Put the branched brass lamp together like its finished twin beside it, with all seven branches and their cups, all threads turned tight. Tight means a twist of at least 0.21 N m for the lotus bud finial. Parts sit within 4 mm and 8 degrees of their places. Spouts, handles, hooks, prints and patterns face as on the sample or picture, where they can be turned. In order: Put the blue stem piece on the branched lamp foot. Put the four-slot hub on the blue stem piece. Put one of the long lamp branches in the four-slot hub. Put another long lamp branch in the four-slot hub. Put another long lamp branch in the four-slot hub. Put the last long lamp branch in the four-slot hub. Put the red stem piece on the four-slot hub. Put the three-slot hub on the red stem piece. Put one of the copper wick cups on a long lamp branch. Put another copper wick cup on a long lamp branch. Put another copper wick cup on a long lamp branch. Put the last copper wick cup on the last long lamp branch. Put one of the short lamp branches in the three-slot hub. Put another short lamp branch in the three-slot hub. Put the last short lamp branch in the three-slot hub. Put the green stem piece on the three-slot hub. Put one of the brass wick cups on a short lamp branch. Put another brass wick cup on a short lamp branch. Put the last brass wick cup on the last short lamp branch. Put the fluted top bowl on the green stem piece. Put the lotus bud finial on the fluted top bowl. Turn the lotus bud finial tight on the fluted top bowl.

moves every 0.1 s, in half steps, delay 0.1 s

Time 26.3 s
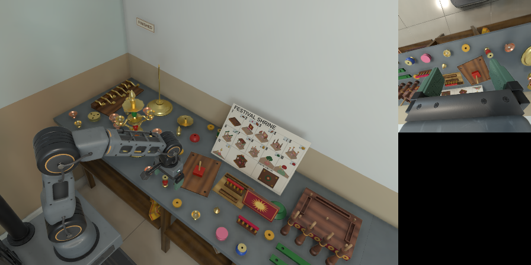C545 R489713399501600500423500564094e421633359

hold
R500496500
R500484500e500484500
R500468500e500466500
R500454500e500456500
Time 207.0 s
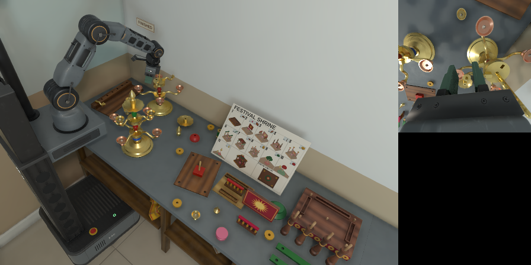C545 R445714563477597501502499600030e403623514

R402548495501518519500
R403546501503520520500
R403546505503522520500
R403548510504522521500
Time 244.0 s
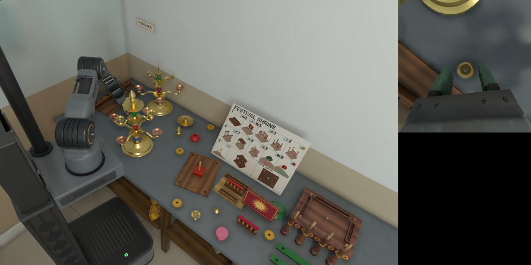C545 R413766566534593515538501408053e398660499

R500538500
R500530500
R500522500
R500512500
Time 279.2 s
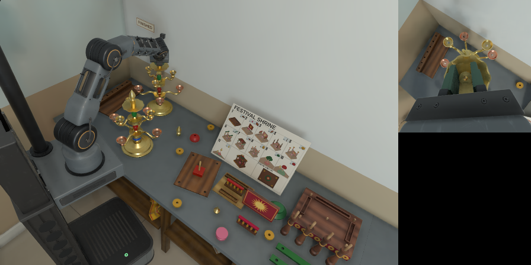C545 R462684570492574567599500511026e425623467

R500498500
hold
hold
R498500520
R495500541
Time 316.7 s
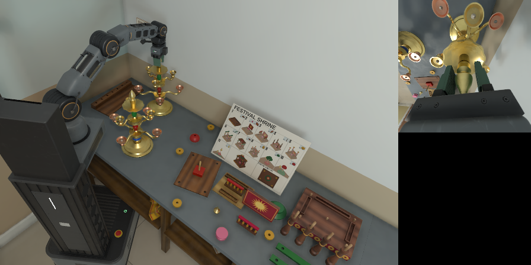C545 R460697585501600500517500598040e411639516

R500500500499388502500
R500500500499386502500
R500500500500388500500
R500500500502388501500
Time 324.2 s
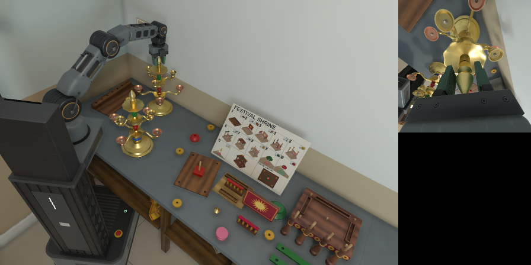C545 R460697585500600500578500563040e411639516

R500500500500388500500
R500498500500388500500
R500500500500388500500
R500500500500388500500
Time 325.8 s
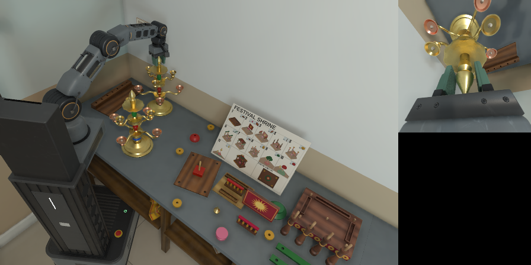C545 R460697585500600501432501427040e411639516

R500500500500388500500
R500500500500388500500
R500500500500388500500
R500500500500388500500
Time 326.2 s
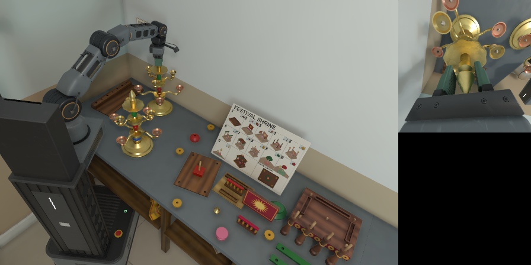C545 R460697585500600500507500400040e411639516

R500500500500412500500
R500500500500456500500
hold
hold
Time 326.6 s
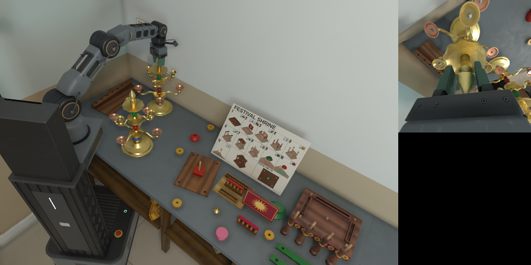C545 R460697585500600500562500421040e411639516

R500500500500500500493
hold
hold
R500500500500500500493
hold
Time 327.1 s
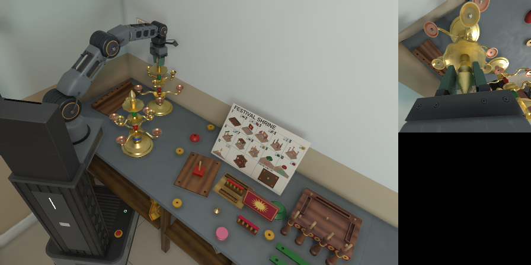C545 R460697585500600500563500422033e411639516

R497500501500500500493
hold
hold
R499500502500526500500
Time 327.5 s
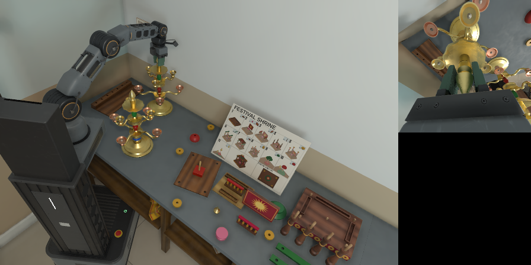C545 R460697584500600500563500422031e411639516

R499500502500570500500
R497500501500602500500
R497500501500614500500
R496500503500616500500
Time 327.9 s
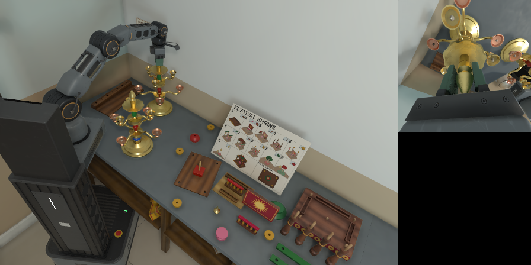C545 R460697584500600500515500401031e411639516

R498500503500614500500
R498500503500614500500
R498500503500616500500
R498500503500616500500
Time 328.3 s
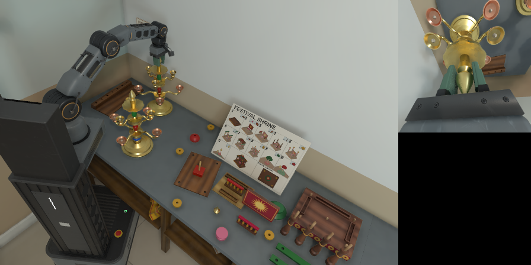C545 R460697584500600500446500416031e411639516

R498500503500616500500
R498498503500616500500
R498498503500616500500
R498498503500614500500
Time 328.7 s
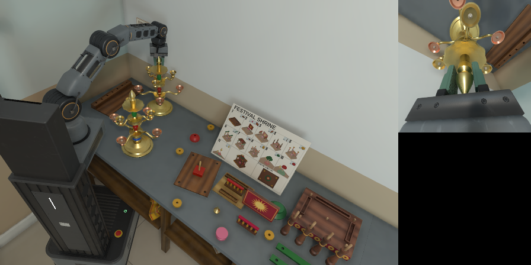C545 R460697584500600500400500494031e411639516

R500498504500614500500
R500498504500614500500
R500498504500616500500
R500498504500616500500
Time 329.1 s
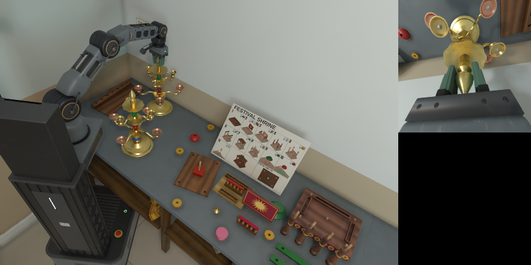C545 R460697584500600500428500569031e411639516

R500498504500616500500
R500498504498616499500
R501498503498616499500
R501498503498616499500
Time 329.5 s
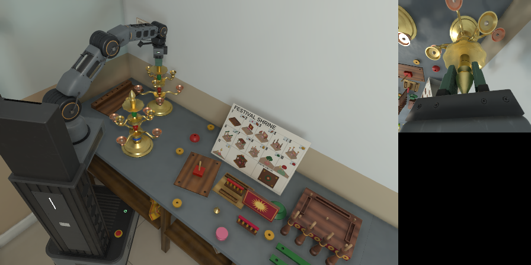C545 R460697584500600500503500600031e411639516

R501498503500616500500
R501498503500614500500
R501498503500614500500
R499498502498598499500
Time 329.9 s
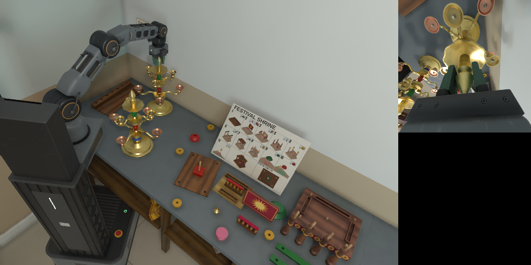C545 R460697584500600501576500565031e411639516

R499498502498570499500
R499498502500542500500
R499498502500524500500
R499498502500512500500
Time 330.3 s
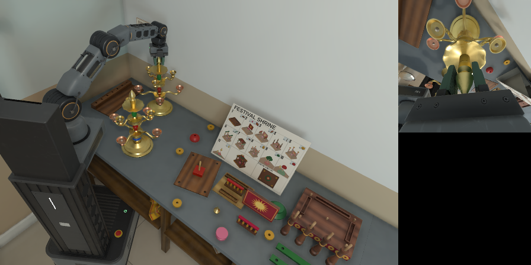C545 R460697584500600500596500527031e411640516

hold
hold
R499498502500500500510
R499498502500500500509
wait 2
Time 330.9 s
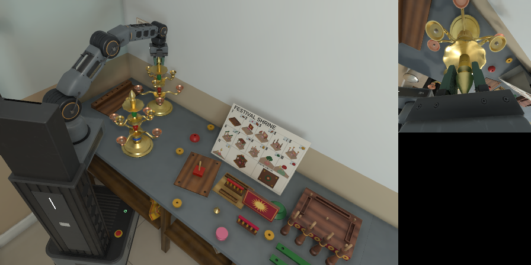C545 R460697584500600500598500522031e411640516

hold
hold
R501500498500492500500
R500500500500456500500
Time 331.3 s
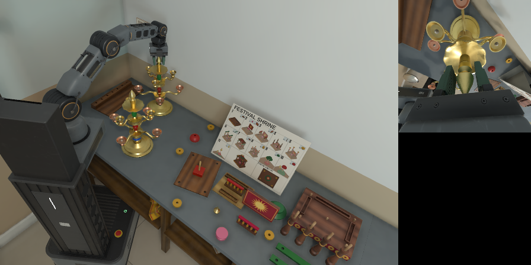C545 R460697585500600500597500523040e411640516

R500500500502416501500
R500500500502396501500
R501500498500392500500
R500498500500392500500
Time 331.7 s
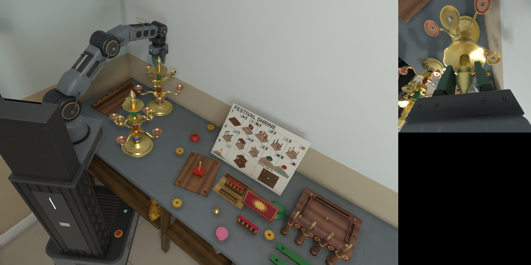C545 R460697585500600500568500574040e411639516

R500500500500392500500
R500500500500392500500
R500500500500392500500
R500500500500390500500
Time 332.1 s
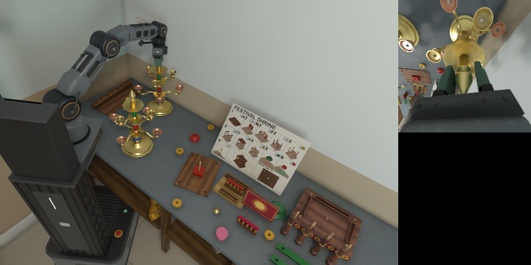C545 R460697585500600500495500600040e411639516

R500500500500390500500
R500500500502392501500
R500498500502392501500
R500500500500392500500
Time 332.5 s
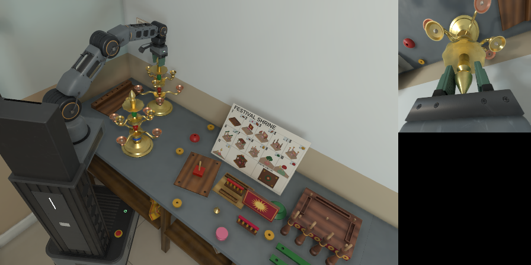C545 R460697585500600501425499566040e411639516

R500500500500392500500
R500500500500390500500
R500500500500390500500
R500500500500392500500
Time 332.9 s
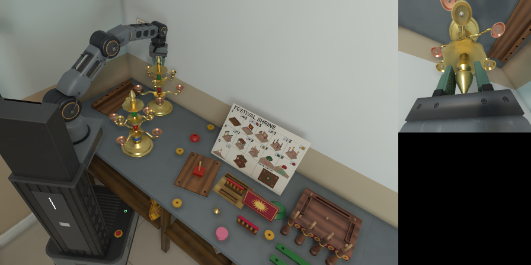C545 R460697585500600500400500493040e411639516

R500500500500392500500
R500500500500392500500
R500500500500392500500
R500500500500392500500
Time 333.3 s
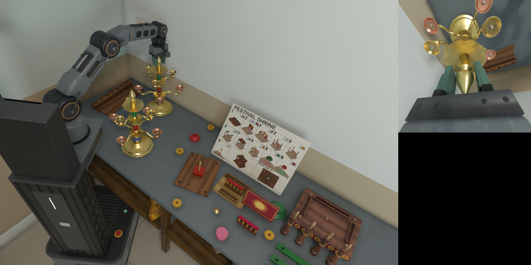C545 R460697585500600500435500424040e411640516

R500500500500392500500
R500500500502390501500
R500500500502392501500
R500500500500392500500
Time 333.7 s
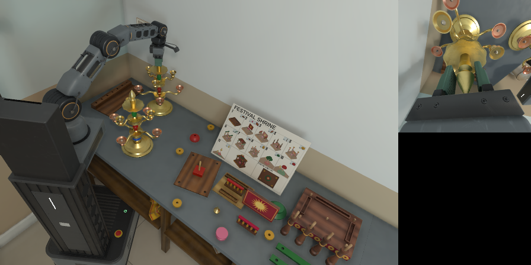C545 R460697585500600500509500400040e411640516

R500498500500398500500
R500500500500434500500
R500500500
hold
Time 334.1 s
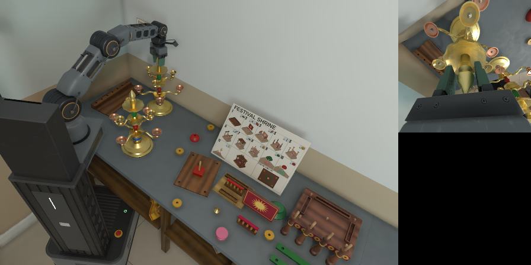C545 R460697585500600500563500422040e411640516

R500500500500500500493
R500500500
hold
hold
R497500501500500500493
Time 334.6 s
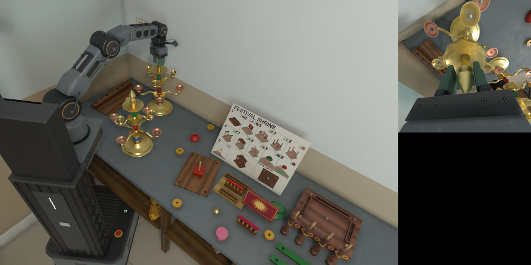C545 R460697585500600500563500422033e411640516

hold
hold
hold
R497500501500508500493
R497500501500546500504
